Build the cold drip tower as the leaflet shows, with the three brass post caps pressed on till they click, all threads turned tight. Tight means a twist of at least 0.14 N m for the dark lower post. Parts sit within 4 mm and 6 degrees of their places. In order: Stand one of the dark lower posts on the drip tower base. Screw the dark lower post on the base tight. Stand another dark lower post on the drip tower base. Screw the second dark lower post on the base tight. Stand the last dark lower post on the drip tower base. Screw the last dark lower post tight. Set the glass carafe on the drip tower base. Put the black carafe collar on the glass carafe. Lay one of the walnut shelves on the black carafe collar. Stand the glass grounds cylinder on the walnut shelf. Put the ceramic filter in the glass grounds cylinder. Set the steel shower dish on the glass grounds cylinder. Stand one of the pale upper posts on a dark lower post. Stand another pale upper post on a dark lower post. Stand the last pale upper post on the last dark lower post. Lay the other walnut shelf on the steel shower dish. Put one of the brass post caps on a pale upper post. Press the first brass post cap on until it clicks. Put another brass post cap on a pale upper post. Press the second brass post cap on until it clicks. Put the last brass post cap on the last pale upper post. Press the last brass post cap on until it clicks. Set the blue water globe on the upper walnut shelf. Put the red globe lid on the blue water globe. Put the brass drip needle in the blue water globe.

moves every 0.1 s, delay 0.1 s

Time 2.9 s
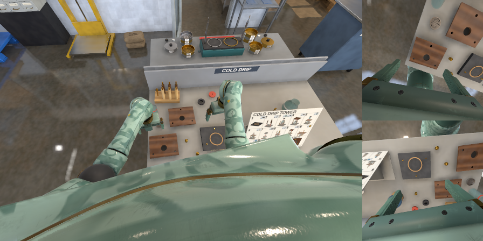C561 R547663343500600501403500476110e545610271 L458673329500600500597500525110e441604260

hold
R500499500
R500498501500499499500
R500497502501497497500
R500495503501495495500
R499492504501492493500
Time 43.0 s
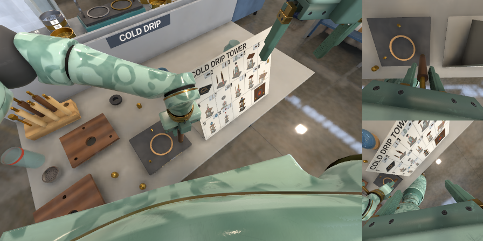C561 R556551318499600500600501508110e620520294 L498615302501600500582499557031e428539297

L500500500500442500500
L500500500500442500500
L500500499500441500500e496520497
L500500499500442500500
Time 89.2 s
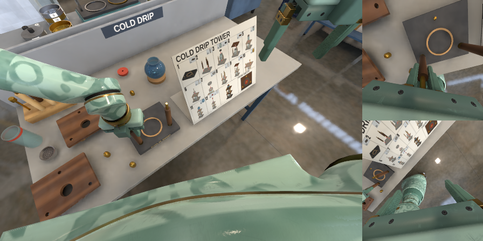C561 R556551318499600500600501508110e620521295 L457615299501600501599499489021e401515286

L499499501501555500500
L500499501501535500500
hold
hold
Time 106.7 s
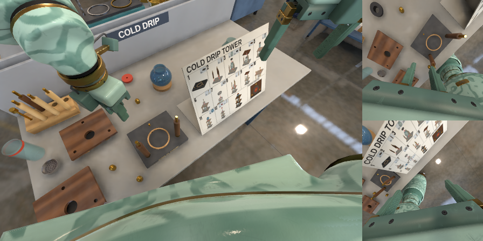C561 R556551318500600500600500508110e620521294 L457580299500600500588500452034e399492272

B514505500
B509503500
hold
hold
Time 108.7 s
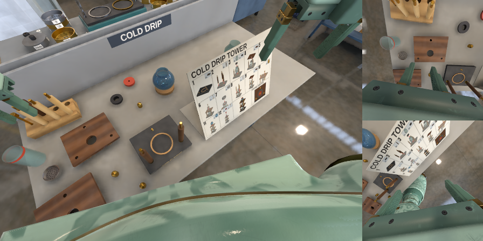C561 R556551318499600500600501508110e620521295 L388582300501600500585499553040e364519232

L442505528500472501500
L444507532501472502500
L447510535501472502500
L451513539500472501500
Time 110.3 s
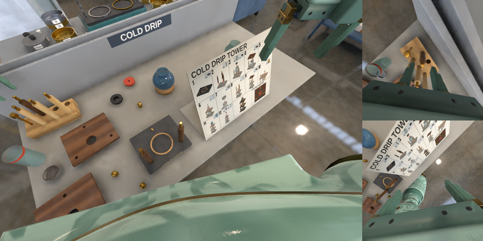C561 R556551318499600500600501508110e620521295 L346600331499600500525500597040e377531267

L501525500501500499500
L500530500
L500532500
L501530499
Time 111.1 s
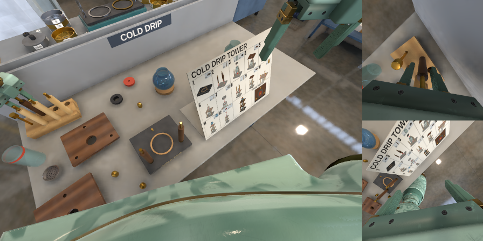C561 R556551318499600500600501508110e620521295 L346620331500600501525499597021e381544271

hold
L500498500
L500490500
L500480500
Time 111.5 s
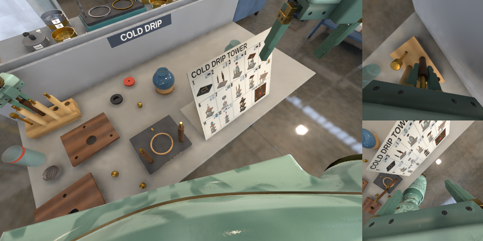C561 R556551318500600500600500508110e620521294 L346619331500600501525499597021e381543270

L500472499
L500465499
L501453499
L503443499500496499500
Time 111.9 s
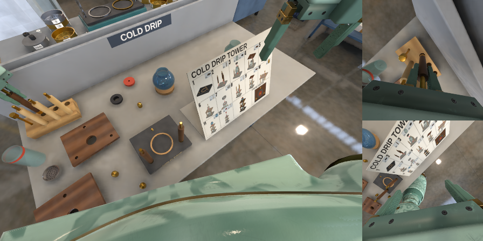C561 R556551318500600500600500508110e620521294 L346603331499600501525499597021e377533266

L510438498500480499500
L518438497500463500500
L527442495499454500500e497463484
L536448494499452499500
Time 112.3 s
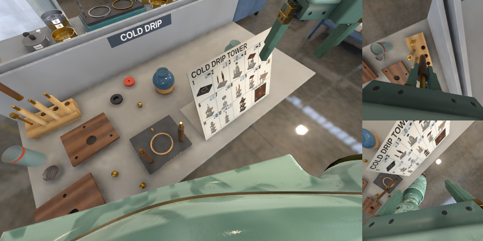C561 R556551318500600500600500508110e620521295 L353578330499600501480499598021e375518260

L547458493499452499500
L555469491499452499500
L560481490500452499500
L563492490500451499500
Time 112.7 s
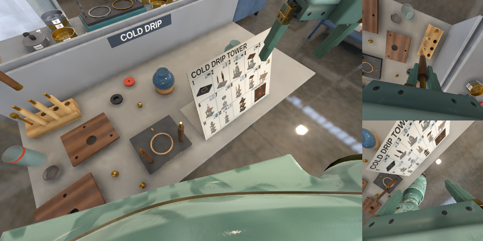C561 R556551318500600500600500508110e620521295 L375564327500600501421499561021e373510254

L564502491499452499500
L564510491499452499500
L563516490500452499500
L562519490500452499500
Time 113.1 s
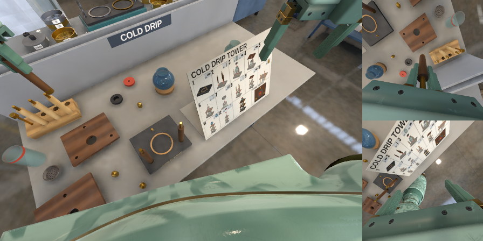C561 R556551318500600500600500508110e620521295 L402568323500600501400500494021e374511256

L561523490500452499500
L560526491499452499500
L559529491499452499500e515515528
L558530491500452500500
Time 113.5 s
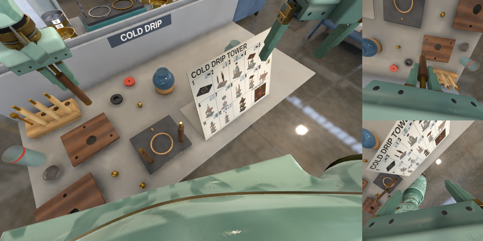C561 R556551318500600500600500508110e620521295 L427578319500600500428500430021e379517266

L557532491500452500500
L557533491500452499500
L556534491500452499500
L553535492500455499500
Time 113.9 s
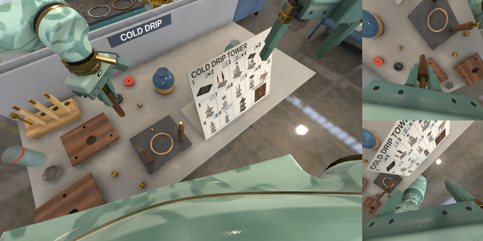C561 R556551318500600500600500508110e620520295 L451592316500600500491500400021e389527279

L546534493501466499500
L537532493500479499500
L524526495500490499500
L513519498
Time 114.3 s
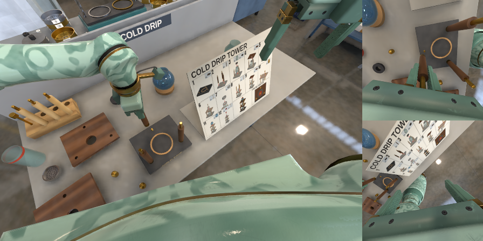C561 R556551318500600500600500508110e620520295 L466605313500600500526500404021e399539287

L505510498
L501503499500500500500
L500500499
hold
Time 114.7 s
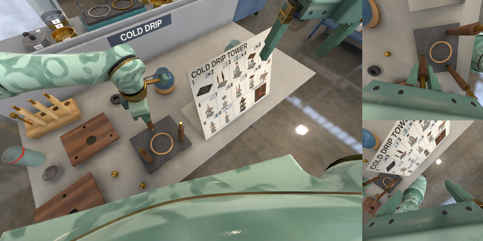C561 R556551318499600500600501508110e620520295 L467608313500600501527500404021e401541287

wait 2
L500500500
L500502500
L500503499
L500503499
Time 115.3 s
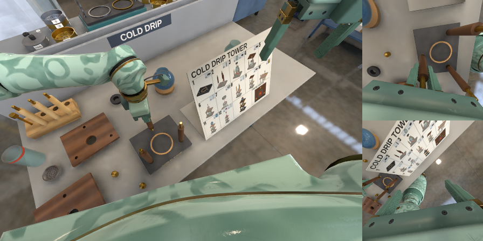C561 R556551318499600500600501508110e620520295 L467609313500600500527500404021e401542287

L500504499
L500504500500500499500
L500504500
L500504499
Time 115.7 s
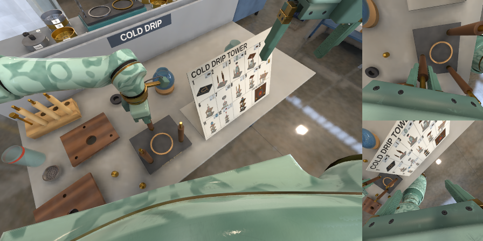C561 R556551318499600500600501508110e620520295 L467611313501600500527500404021e400543287

L500505499
L500505500
L500505500
L500505499
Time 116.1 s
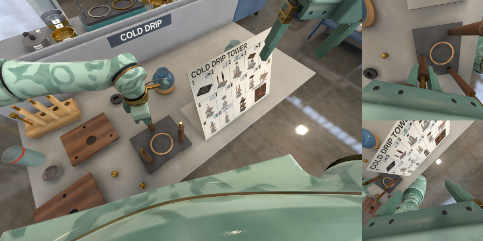C561 R556551318499600500600501508110e620520295 L467613313501600500527500404021e401545287

L500503499
hold
hold
L500500500500523500500
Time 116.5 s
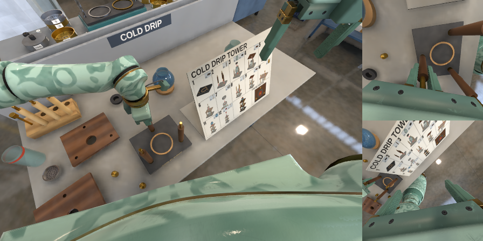C561 R556551318499600500600501508110e620520295 L467614313501600500527500404021e401545287

L500500500500547500500
L500500500500556500500
L500500500500556500500
L500500500500556500500e506482504
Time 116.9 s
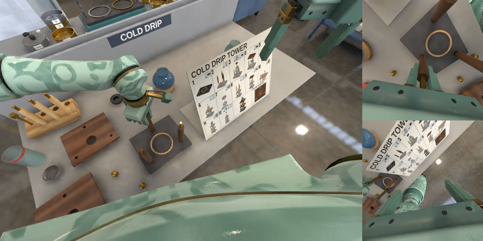C561 R556551318499600500600501508110e620520295 L468614313501600500453500412021e402540288

L500500500500557500500
L500500500500557500500
L500500500500557500500
L500500500500557500500
